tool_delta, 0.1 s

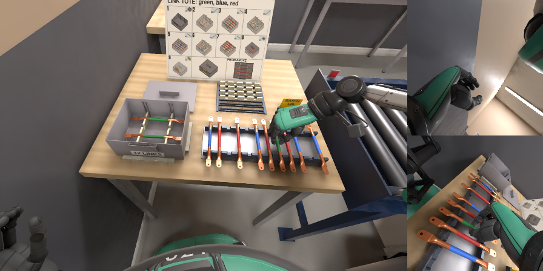R 243 452 313, 0 100 -1, -100 0 6, 0, tips 15 36 125, 16 57 126, 6 43 74, -10 40 66, -22 39 59. L -269 289 47, 33 -61 71, 89 46 -2, 21, tips 15 -29 124, 21 -64 126, 4 -65 125, -12 -65 122, -28 -67 110. Base. Head -10 49. Camera 482, 1 81 59, 100 -1 0

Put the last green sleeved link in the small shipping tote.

R500500497t501509496i501491497m500500497r500500497l501500497 L500500500t500500500l500500500
